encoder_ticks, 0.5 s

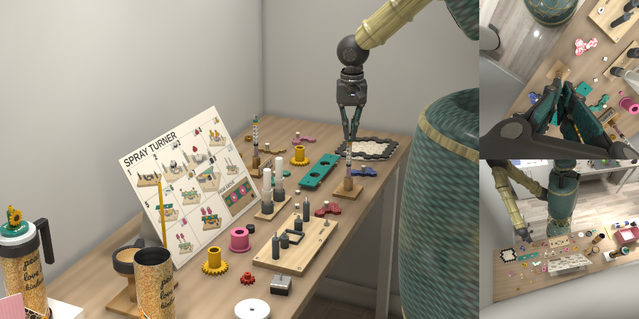R joints 153 18 18 118 -35 -45 75, 635 -188 196, 0 0 -100, 64 77 0, 6. Torso joints 553. Base. Camera -673 1050 926, 76 -50 -41, -56 -83 -3
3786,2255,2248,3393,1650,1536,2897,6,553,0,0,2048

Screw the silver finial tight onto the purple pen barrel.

3792,2243,2236,3394,1669,1544,2934,0,553,0,0,2048
